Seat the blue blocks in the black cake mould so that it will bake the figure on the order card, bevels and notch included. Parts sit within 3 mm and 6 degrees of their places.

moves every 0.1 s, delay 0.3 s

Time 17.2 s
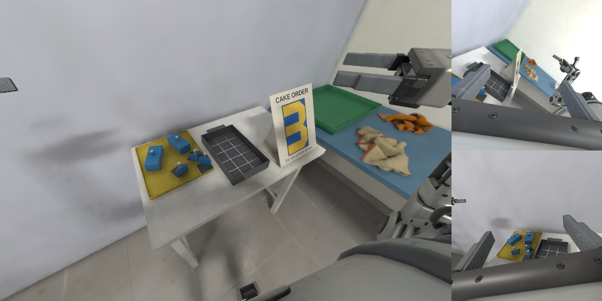C545 R554518327418507557557498582110e596583276 L422514305581507559555456429110e394572237 E482545

B500500418
B500500419
B500500420
B500500423
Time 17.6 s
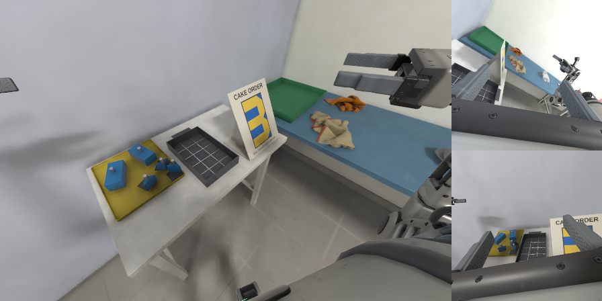C545 R554518326418507557557498582110e595583277 L422515305581507558555456429110e394573236 E482545

B500500428
B500500434
B500500441
R499500501 B500500449
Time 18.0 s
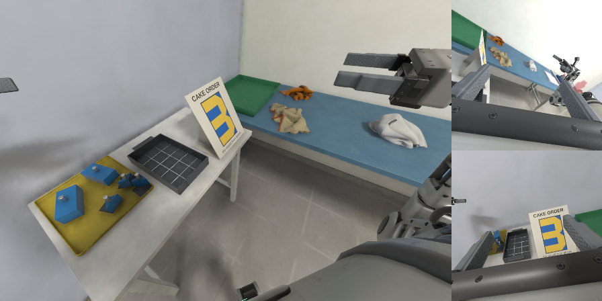C545 R554518326418507557557498582110e595583276 L422515305581507558555456429110e394572237 E482545

B500500457
L499500500 B500500467
B500500477
R499499500 L499500499 B500500487
